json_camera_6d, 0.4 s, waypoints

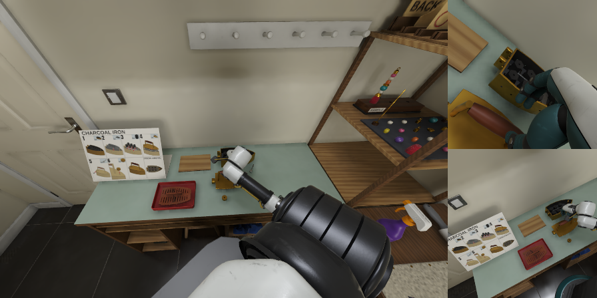R 39 90 794, 0 68 73, -10 -73 68, 41, tips 15 18 124, 23 74 125, 6 74 125, -10 40 65, -21 39 59. Base. Camera 762, 0 -70 -72
{"arm": {"position": [0.039, 0.090, 0.794], "rotation": [-0.995, 0.077, -0.069, -0.103, -0.728, 0.678], "gripper": 0.041, "thumb": [0.015, 0.018, 0.124], "index": [0.023, 0.074, 0.125], "middle": [0.006, 0.074, 0.125], "ring": [-0.010, 0.040, 0.065], "little": [-0.021, 0.039, 0.059]}, "base": [0.000, 0.000, 0.000]}

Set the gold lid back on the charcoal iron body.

{"arm": {"position": [0.034, 0.104, 0.793], "rotation": [-0.998, 0.035, -0.054, -0.063, -0.714, 0.697], "gripper": 0.040, "thumb": [0.015, 0.019, 0.124], "index": [0.024, 0.075, 0.125], "middle": [0.006, 0.075, 0.125], "ring": [-0.010, 0.040, 0.066], "little": [-0.021, 0.039, 0.060]}, "base": [0.000, 0.000, 0.000]}
